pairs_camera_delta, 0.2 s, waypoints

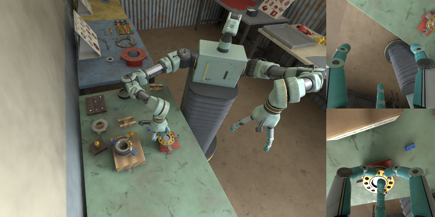R -31 150 1000, -7 65 76, 43 -66 61, 20, tips 0 -19 133, 15 8 132, -16 9 133. L 375 98 744, -7 65 76, -99 -16 4, 142, tips 0 82 147, 71 -41 147, -71 -41 147. Base. Camera 928, 7 -65 -75

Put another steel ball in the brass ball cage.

R: position x=-54 y=-39 z=-4 rotation rx=-0.4 ry=+3.8 rz=+4.4 grip=+2 thumb thumb_x=+0 thumb_y=-1 thumb_z=+0 index index_x=+1 index_y=+1 index_z=+0 middle middle_x=-1 middle_y=+1 middle_z=+0 | L: position x=+0 y=+0 z=+0 rotation rx=-0.1 ry=+0.0 rz=+0.0 | base forward=+0 left=+0 turn_left=+0.0
